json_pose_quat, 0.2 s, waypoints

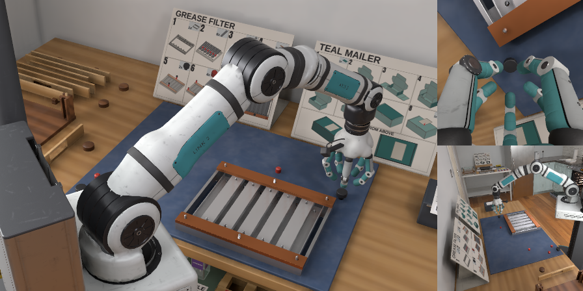R 722 109 887, 1 0 -100, 75 66 0, 44, tips 0 -30 147, 28 -9 147, 17 24 147, -18 25 147, -29 -10 147. Base. Camera -183 -720 1833, 42 69 -59, 87 -50 4
{"arm": {"position": [0.722, 0.109, 0.887], "rotation": [0.003, 0.414, 0.910, 0.001], "gripper": 0.044, "thumb": [0.000, -0.030, 0.147], "index": [0.028, -0.009, 0.147], "middle": [0.017, 0.024, 0.147], "ring": [-0.018, 0.025, 0.147], "little": [-0.029, -0.010, 0.147]}, "base": [0.000, 0.000, 0.000]}

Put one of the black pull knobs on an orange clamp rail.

{"arm": {"position": [0.721, 0.110, 0.865], "rotation": [0.003, 0.415, 0.910, 0.001], "index": [0.028, -0.009, 0.146], "little": [-0.028, -0.010, 0.146]}}
